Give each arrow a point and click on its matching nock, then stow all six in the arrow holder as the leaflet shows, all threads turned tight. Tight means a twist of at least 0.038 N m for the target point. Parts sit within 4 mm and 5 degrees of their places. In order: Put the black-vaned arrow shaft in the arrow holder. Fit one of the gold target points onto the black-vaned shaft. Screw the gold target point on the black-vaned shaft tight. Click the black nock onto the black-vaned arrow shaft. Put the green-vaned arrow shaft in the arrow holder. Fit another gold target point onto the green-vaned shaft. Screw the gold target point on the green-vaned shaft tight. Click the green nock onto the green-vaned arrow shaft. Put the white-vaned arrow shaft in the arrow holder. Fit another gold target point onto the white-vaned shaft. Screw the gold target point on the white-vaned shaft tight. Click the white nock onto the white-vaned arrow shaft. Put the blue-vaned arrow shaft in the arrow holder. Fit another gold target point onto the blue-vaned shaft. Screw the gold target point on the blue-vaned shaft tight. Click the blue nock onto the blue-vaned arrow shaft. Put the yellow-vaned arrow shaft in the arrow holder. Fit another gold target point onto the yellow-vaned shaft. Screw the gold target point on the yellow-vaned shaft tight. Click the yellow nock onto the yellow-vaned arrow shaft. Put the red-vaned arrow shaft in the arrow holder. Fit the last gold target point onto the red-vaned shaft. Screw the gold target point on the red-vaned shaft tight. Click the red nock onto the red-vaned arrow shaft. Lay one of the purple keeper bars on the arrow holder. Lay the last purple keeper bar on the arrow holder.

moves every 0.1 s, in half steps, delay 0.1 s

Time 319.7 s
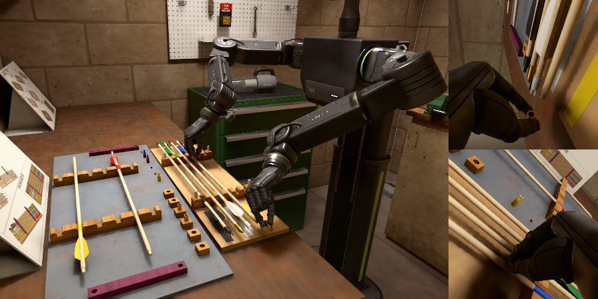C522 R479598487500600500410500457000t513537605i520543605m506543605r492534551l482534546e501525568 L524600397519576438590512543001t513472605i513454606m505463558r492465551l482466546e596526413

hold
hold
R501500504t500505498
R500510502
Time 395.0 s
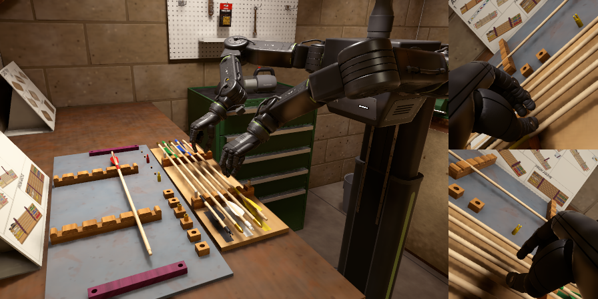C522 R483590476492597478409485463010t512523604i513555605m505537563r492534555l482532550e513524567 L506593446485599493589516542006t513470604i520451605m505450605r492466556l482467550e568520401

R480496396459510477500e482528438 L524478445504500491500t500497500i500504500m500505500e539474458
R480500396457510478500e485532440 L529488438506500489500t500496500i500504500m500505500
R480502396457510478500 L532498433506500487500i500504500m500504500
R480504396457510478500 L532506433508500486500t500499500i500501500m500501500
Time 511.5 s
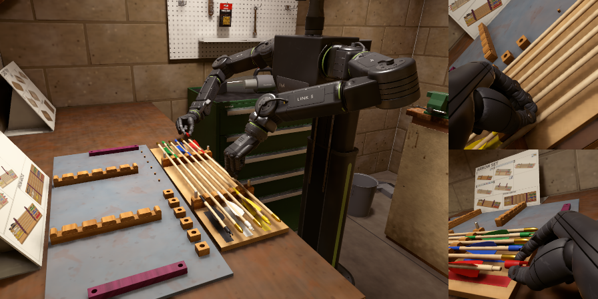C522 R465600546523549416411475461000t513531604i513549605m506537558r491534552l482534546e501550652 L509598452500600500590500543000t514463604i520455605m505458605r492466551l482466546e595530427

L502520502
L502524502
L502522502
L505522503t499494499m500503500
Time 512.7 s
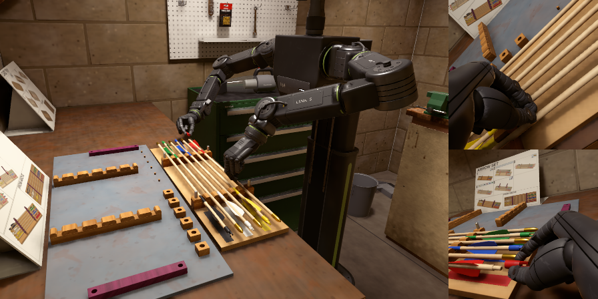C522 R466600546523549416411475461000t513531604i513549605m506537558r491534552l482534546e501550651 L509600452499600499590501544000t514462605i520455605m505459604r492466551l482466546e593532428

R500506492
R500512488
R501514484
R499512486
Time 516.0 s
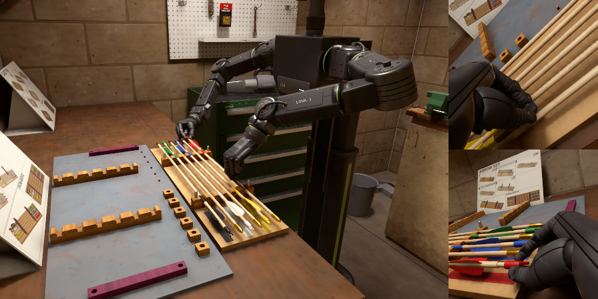C522 R466603542525545414411474461000t513530604i514549605m506537558r491535551l482534546e499554648 L509600452500600499590501544000t514462605i520455605m505459604r492466551l482466546e593532428

R501500494
hold
hold
Rt501504499
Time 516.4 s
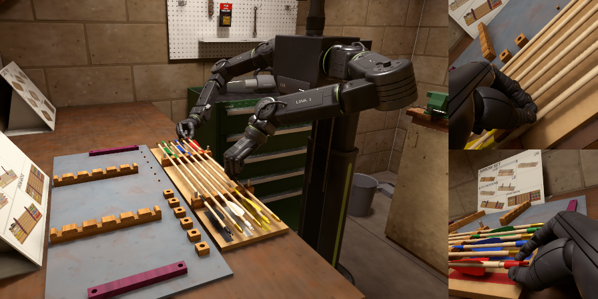C522 R466603541525545414411474461000t513530604i514549605m506537558r491535551l482534546e499554647 L509600452500600499590501544000t514462605i520455605m505459604r492466551l482466546e593532428

hold
hold
R501500496t501506498i500494498m500500499r500500499
R503500493t501507498m500500498r500500498l501500499
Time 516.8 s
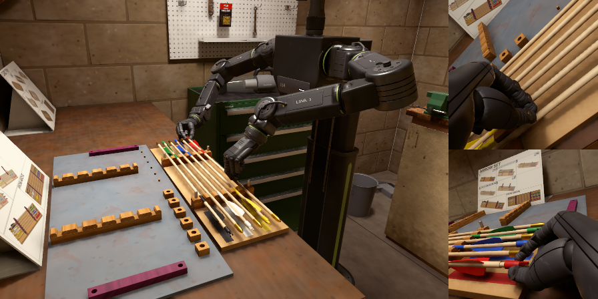C522 R466603541525545414411474461000t513530604i514549605m506537558r491535551l482534546e499554647 L509600452500600499590501544000t514462605i520455605m505459604r492466551l482466546e593532428

R502500491i501493498l500501498
R502502491m500500498
Rr500501499
Rt501505499i501495499
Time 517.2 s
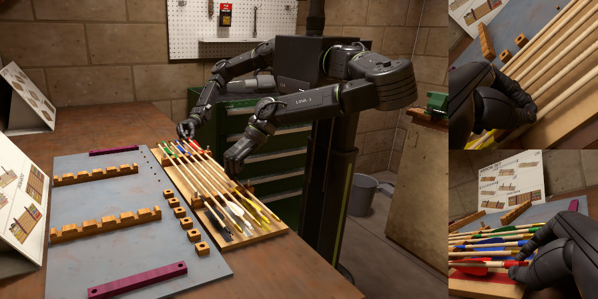C522 R467603541525545414411474461000t513531604i513549605m506537556r491535549l482535545e499555647 L509600452500600499590501544000t514462605i520455605m505459604r492466551l482466546e593532428

R499500496t500502500i500498500r500499500
Rt500499500i500501500m500500501r500499501
Rt500499500
R500500498t500498499i500502499
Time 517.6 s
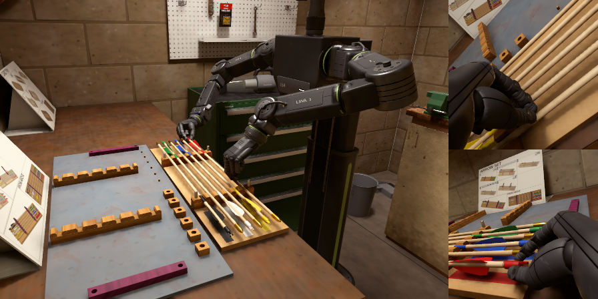C522 R467603540525545414411474461001t513530605i513550606m506537555r492535549l481535544e499555647 L509600452500600499590501544000t514462605i520455605m505459604r492466551l482466546e593532428

hold
Rt500499500
Rt500499500m500500501r500500501l500500501
Rt500499500m500499503r500500502l500499503
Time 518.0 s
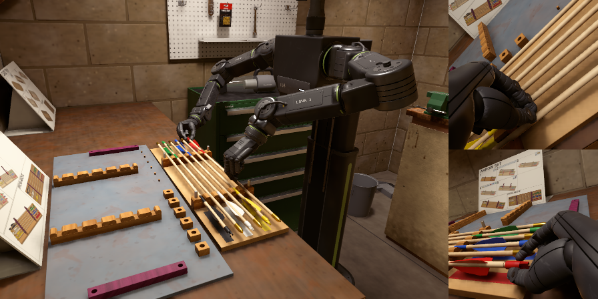C522 R467603540525545414411474461003t513528604i513551605m506537556r492535550l481535544e499555647 L509600452500600499590501544000t514462605i520455605m505459604r492466551l482466546e593532428

Rt500499500m500499503
Ri500501500m500499503r500500502l501498504
Rm500499503
Rt500499500m499500502r500500502
R500500498m499500502l500500501
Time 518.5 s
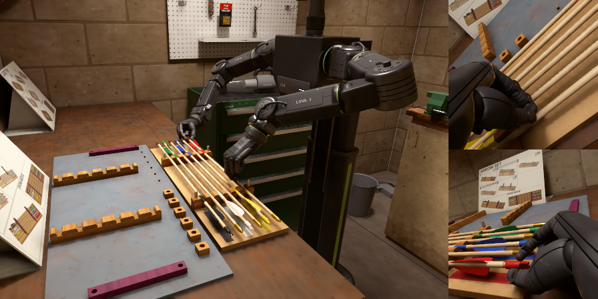C522 R467603540525545414411474461004t513527604i513552605m506535561r492535553l482533549e499555647 L509600452500600499590501544000t514462605i520455605m505459604r492466551l482466546e593532428

R500496498m500501501r500500502
R497490505m500501501
R492486512
R484490523r500499501
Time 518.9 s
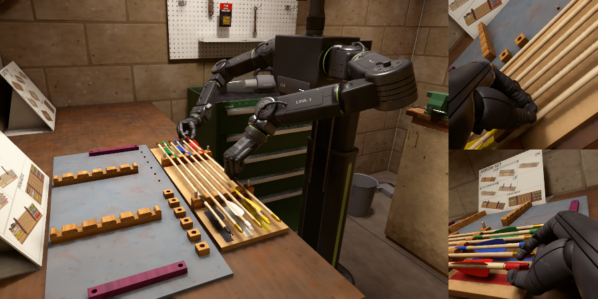C522 R467602541525545414411474461005t513526604i513553605m505536562r492534554l482533550e499555647 L509600452500600499590501544000t514462605i520455605m505459604r492466551l482466546e593532428

R479498528t500501500
R480508526t500504500i500497500
R487514515
R495512505
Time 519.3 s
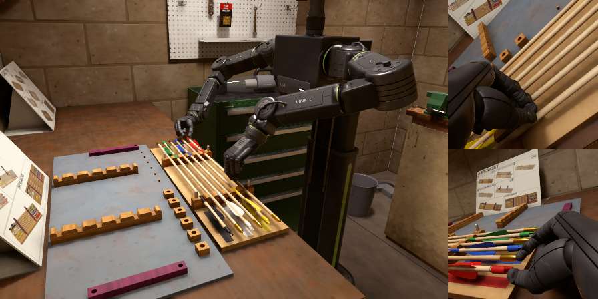C522 R464602546525545414411474461003t513528604i513551605m505537562r492534555l482533550e499551649 L509600452500600499590501544000t514462605i520455605m505459604r492466551l482466546e593532428

R498510498t500503500i500497500
R501506494t500503500i500497500
R502504489t500503500i500497500
R504500487t499503500i500496500
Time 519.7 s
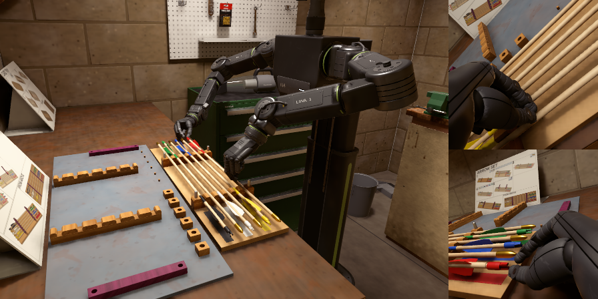C522 R464603546525545414411474461000t513532604i514548605m505537562r492534555l482533550e499552649 L509600452500600499590501544000t514462605i520455605m505459604r492466551l482466546e593532428

R505498485t499503500
R505496485t500503500i501496500
R505496485t500501500i500498500
R505496485t501506498i501494498m500500499r500500499l501500499
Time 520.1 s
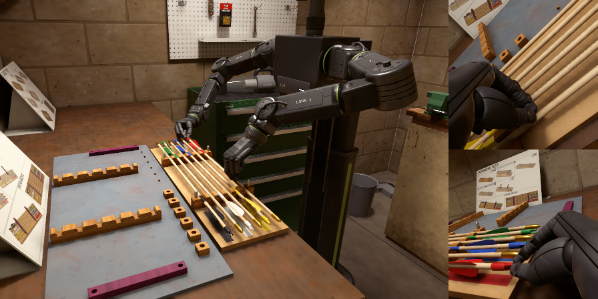C522 R465603544525545414411474461000t512535604i514545605m505537562r492534555l482533550e499553648 L509600452500600499590501544000t514462605i520455605m505459604r492466551l482466546e593532428

R507496482t501507497i501493497m500500497r500500497l501500498
R508496480t502507498i501493497
R508496480m500500497l501500498
Rt505504499m500500497r500500498l500500498
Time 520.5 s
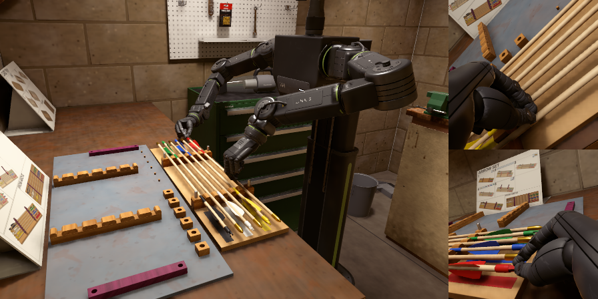C522 R465602543524545414411474462000t508539602i514543605m505537559r492534553l482533548e499554648 L509600452500600499590501544000t513463605i520455605m505459604r492466551l482466546e593532428

Rr500500498
Rt508502500m500500497r500500498l500500498 L506532501
Rr500500498l500501498
hold
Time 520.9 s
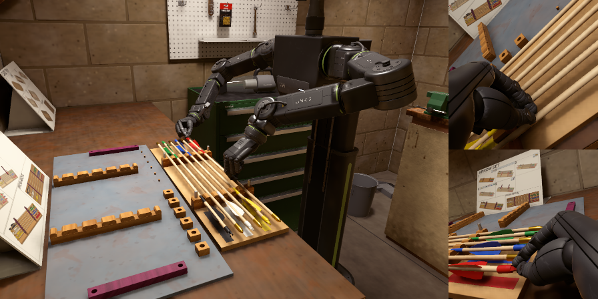C522 R465601542524545414411474461000t507539602i514542604m505537556r492533551l482533546e500554648 L509600452500600499590501544000t512463605i520455605m505459604r492466551l482466546e593532428

hold
R497502496t509503500m500501499r500501499l500501499
R493502505
R490502514
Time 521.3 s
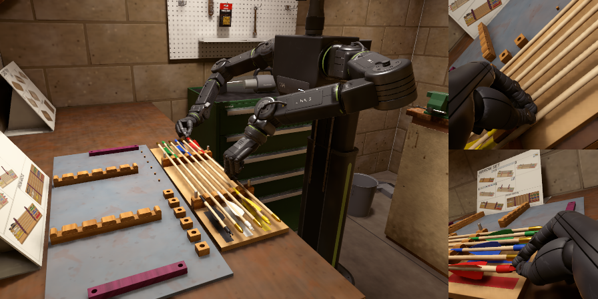C522 R465602543524545414411474461000t508539603i514542604m505537555r492534549l482534544e500554648 L509600452499600499590501544000t512463605i520455605m505459604r492466551l482466546e593532428

R491500518
R491498516t503503499i500498499r500501499
R492498512t503502499i500499500r500501500 L506530499
R491484508500498502500t503496500i499505501m500500502r500500501l500500501 L506524499
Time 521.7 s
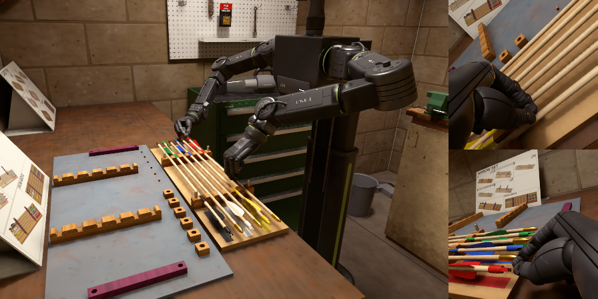C522 R464602545525545414411474461000t509537604i514541604m505538554r492535549l482534544e499552649 L509600452499600499590501544000t513463605i520455605m505459604r492466551l482466546e593532428

R487470507503496506500t504485502i498516502m500498504r500500503l500499503 L506514499
R479458506506490511500t504478501i498522501m500499504r500499503l501498504 L506506499
R472452505509486517500i499519500m500499506r500498503l501499505 L506496501
R472456503510486521500r500498503 L505486503
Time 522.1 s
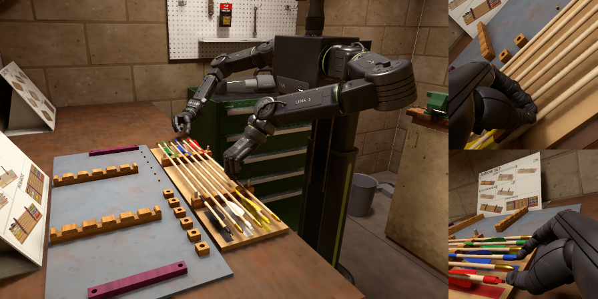C522 R461597547526547416414472458014t512521605i513559606m505536558r492534552l482533547e499548650 L509600452500600500590500544000t513462605i520455605m505459605r492466551l482466546e593532428

R476466504512486520500t500495500m500500502 L503476506t499495498i500502499m500501499r500500501
R481474506512486520500m500501501l500500501 L498466509l500500501
R479480506512486522500r500501501 L492460514t499494497i499503499m500502498r500500501
R477484506515484526500m500500501 L487458517t500490496i499505498m499504498
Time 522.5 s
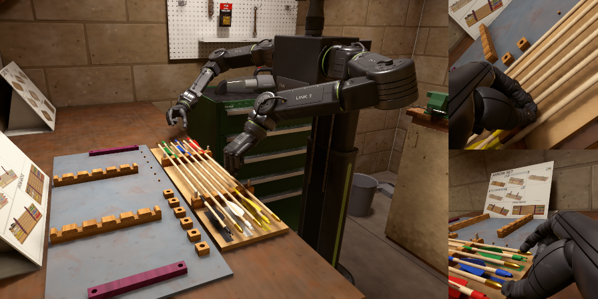C522 R457591548526556421421465449025t512513605i513565605m505537562r492533554l482533550e497542650 L509596452500600500590500544000t514462605i520455605m506459605r492466552l482466547e594531427

R476486504518482529500 L483456519502500500500t500488495i498506498m499505497r500499499l500500499
R474490503518480531500r500501501 L483456519t500487495m499506497r500499498
R476492502521480535500 L485458519t501486494i498507497m499506497l500500498
R476494502521480535500 L490470514t500495498i499503499m500502499r500500498l501499498
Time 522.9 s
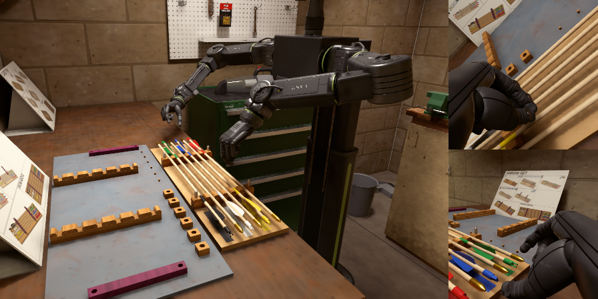C522 R453590549524566429432459439026t512513605i513566605m505536563r492534555l482533550e494537648 L506590455501600501590499544000t514461604i520455605m505459604r492465551l482466546e591528428

R478496504521480535500 L496482509t499498499i500502499m501501500r500499498e488486502
R480498504520482531500 Lm501500500r500500499
R482500503518482529500 Lt499498499r500500501l500500501
R482500503518484529500
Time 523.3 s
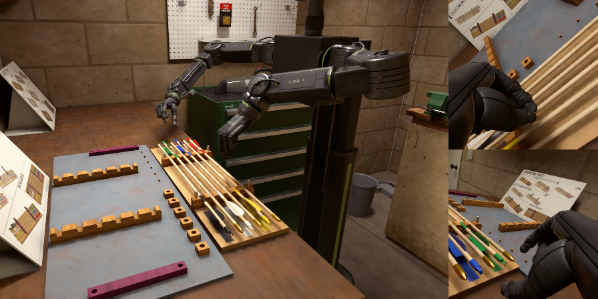C522 R448590550517579441450455426026t512513605i513566605m505536563r492534555l482533550e491532645 L505586457501600501590499544000t514462604i520455605m505459605r492465549l482466544e590526428

R482500501518484529500 Lm499501500
R482500501517482527500
R484500503517482527500
R484500503515482528500
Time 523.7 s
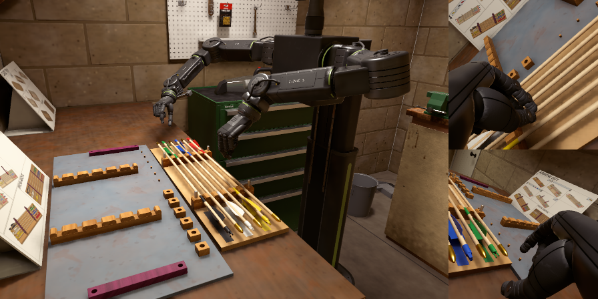C522 R444590550509586450465456417026t512513605i513566605m505536563r492534555l482533550e489529642 L505586457501600501590499544000t514462604i520455605m504459605r492465550l482466546e589526428

R484500503515482528500 Lt500497498
R484500503515480526500
R484500503517480525500
R484500503517480525500
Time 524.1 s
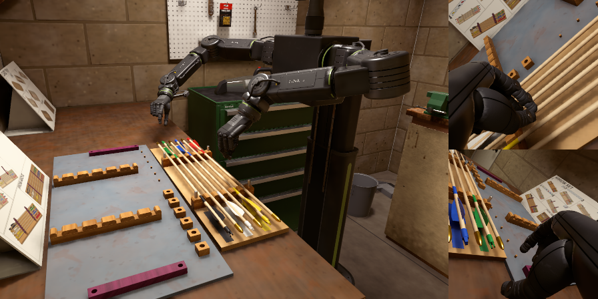C522 R441591551500591459481459411026t512513605i513566605m505536563r492534555l482533550e487526639 L505586457501600501590499544000t514462603i520455605m504459605r492465550l482466546e589526428

R482498503517480525500
R484500503515478526500 Lt499497499
R482500503515478526500
R484502503515478524500
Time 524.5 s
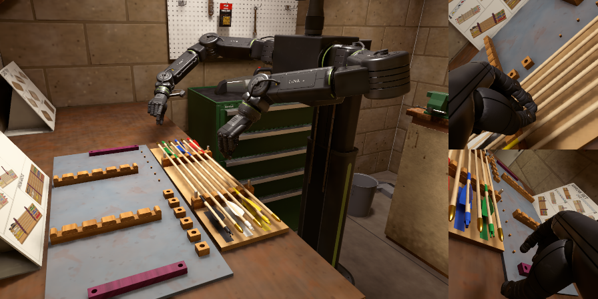C522 R438591552492594466496465406026t512513605i513566605m505536563r492534555l482533550e486524636 L505586457501600501590499544000t514462603i520455605m504460605r492465550l482466546e589526428

R482500503517478523500
R484500503517476523500
R482500503517476523500e490502479
R484500503517476523500e493508485
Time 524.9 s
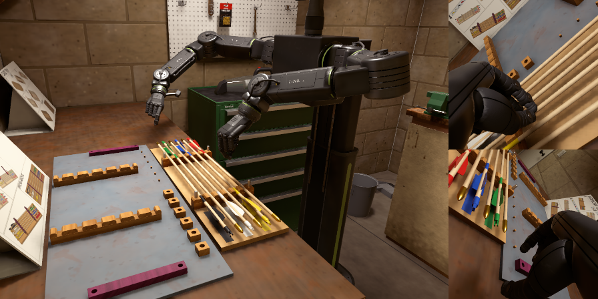C522 R434591552482595473515476404026t512513605i513566605m505536563r492534555l482533550e484522632 L505586457501600501590499544000t514462603i520455605m504460605r492465550l482466546e590526428

R484500503515478524500e490504481
R485500505515478524500e492494481
R483502505515478524500e492494479
R485502505517478523500
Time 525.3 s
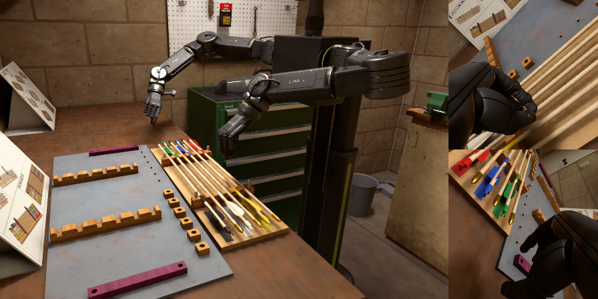C522 R431592553473594479530487405026t512513605i513566605m505536563r492534555l482533550e483522630 L505586457501600501590499544000t514462603i520455605m504460605r492465550l482466546e590526428

R484500503517478523500
R488498502512484518500
hold
hold
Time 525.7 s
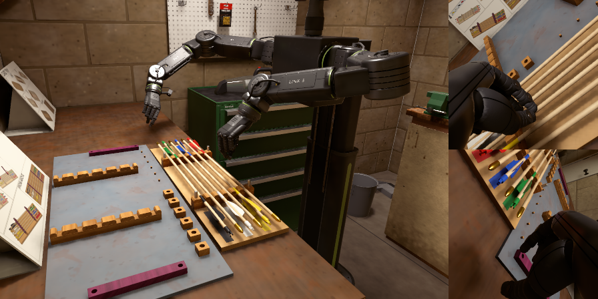C522 R428592553464592483542499409026t512513605i513566605m505536563r492534555l482533550e482521627 L505586457501600501590499544000t514462603i520455605m504460605r492465550l482466546e590526428

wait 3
R504500501
R507498503
R507498505
hold
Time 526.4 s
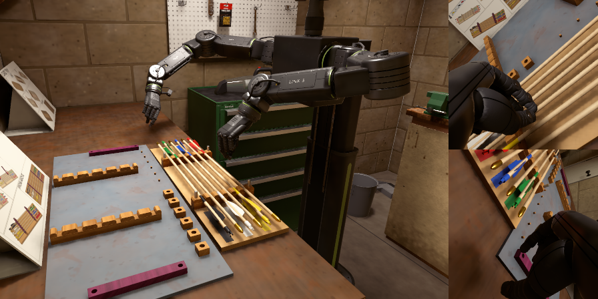C522 R428592554463591483542500409026t512513605i513566605m505536563r492534555l482533550e482521627 L505586457501600501590499544000t514462603i520455605m504460605r492465550l482466546e590526428

hold
hold
hold
B503503500
B508512500
